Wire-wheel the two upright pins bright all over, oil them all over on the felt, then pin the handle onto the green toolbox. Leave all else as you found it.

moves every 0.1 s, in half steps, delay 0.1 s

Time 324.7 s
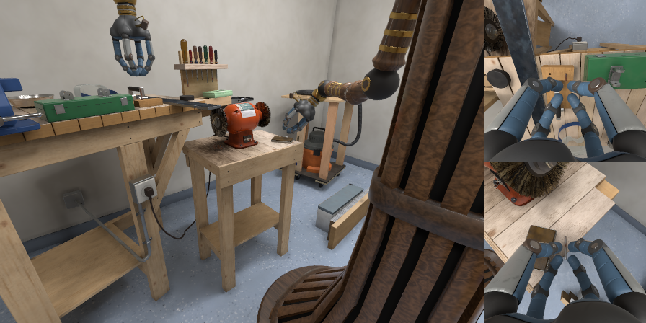C522 R565575560437577511565545561023t500479679i521500679m500521679r479500679e618509449 L401498484500600501506501400020t500520679i520500678m500480679r480500679e422429380

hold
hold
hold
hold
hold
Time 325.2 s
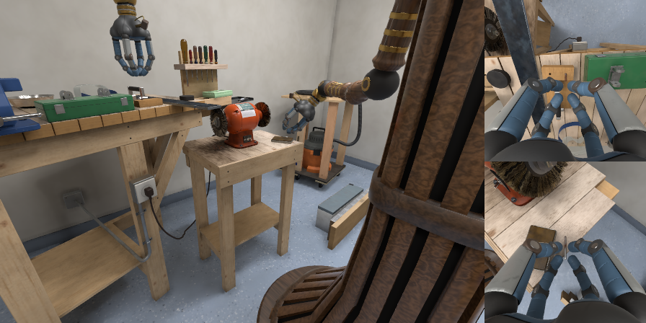C522 R565575560437577511565545561023t500479679i521500679m500521679r479500679e618509449 L401498484500600501506501400020t500520679i520500678m500480679r480500679e422429380

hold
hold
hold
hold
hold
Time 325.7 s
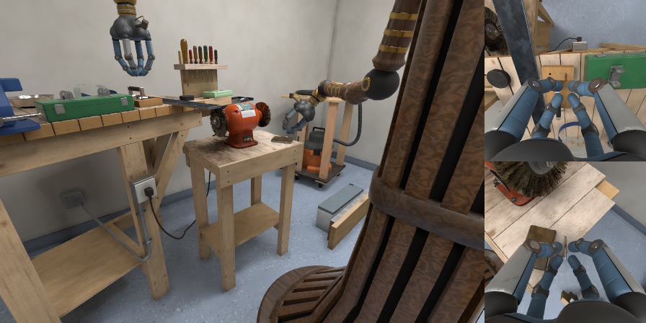C522 R565575560437577511565545561023t500479679i521500679m500521679r479500679e618509449 L401498484500600501506501400020t500520679i520500678m500480679r480500679e422429380

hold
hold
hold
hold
R494504500
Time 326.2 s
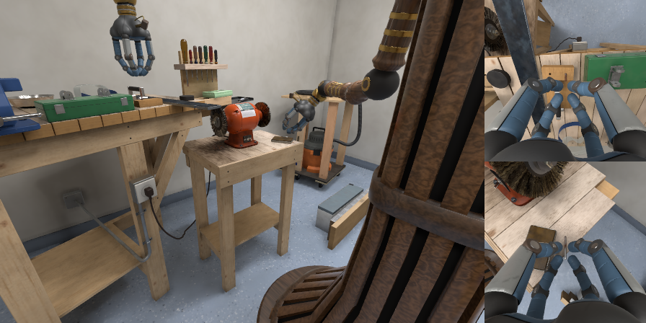C522 R565575560437577511565545561023t500479679i521500679m500521679r479500679e618509449 L401498484500600501506501400020t500520679i520500678m500480679r480500679e422429380

R489512501500498500500
R483518501
R479520503
R485518503
R493516499
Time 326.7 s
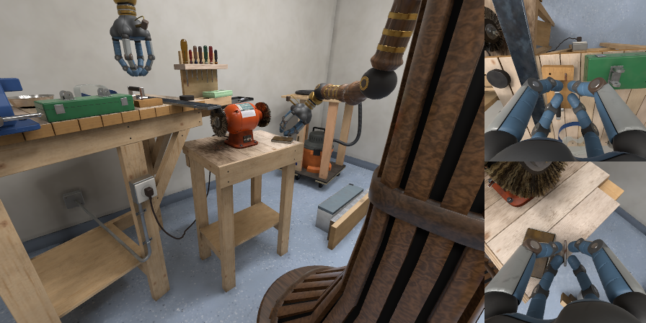C522 R561580561437577510565545561023t500479679i521500679m500521679r479500679e617509451 L401498484500600501506500400020t500520679i520500678m500480679r480500679e422429380

R498512499
R503510497t500503500i497500500m500497500r502500500
R503506497t500503498i494500497m500495497r505500497
R503504497t500507497i490500495m500490495r510500495
Rt500501500i499500500m499500500r500500501
